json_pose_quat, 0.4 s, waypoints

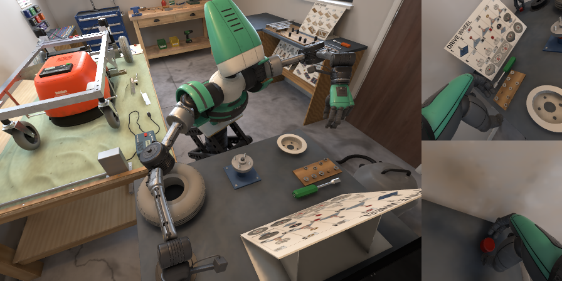R 614 -657 22, 0 -1 -100, 75 -66 1, 42, tips 15 19 124, 23 75 125, 6 75 125, -10 40 67, -21 39 60. L 526 113 185, 1 -1 -100, -65 76 -1, 44, tips 16 -17 124, 23 -76 125, 6 -76 125, -10 -40 66, -22 -39 59. Base. Camera 712 -607 690, -58 44 -69, 65 75 -7
{"right": {"position": [0.614, -0.657, 0.022], "rotation": [0.004, 0.911, 0.412, 0.000], "gripper": 0.042, "thumb": [0.015, 0.019, 0.124], "index": [0.023, 0.075, 0.125], "middle": [0.006, 0.075, 0.125], "ring": [-0.010, 0.040, 0.067], "little": [-0.021, 0.039, 0.060]}, "left": {"position": [0.526, 0.113, 0.185], "rotation": [0.003, -0.344, 0.939, -0.005], "gripper": 0.044, "thumb": [0.016, -0.017, 0.124], "index": [0.023, -0.076, 0.125], "middle": [0.006, -0.076, 0.125], "ring": [-0.010, -0.040, 0.066], "little": [-0.022, -0.039, 0.059]}, "base": [0.000, 0.000, 0.000]}

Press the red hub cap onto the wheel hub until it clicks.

{"right": {"position": [0.614, -0.657, 0.023], "rotation": [-0.001, 0.909, 0.417, 0.001], "gripper": 0.033, "thumb": [0.015, 0.023, 0.124], "index": [0.023, 0.070, 0.125], "middle": [0.006, 0.070, 0.125], "ring": [-0.010, 0.041, 0.066], "little": [-0.021, 0.039, 0.059]}, "left": {"position": [0.526, 0.113, 0.184], "rotation": [0.000, -0.344, 0.939, -0.004], "gripper": 0.045, "thumb": [0.015, -0.016, 0.125], "index": [0.024, -0.076, 0.125], "little": [-0.021, -0.039, 0.059]}}
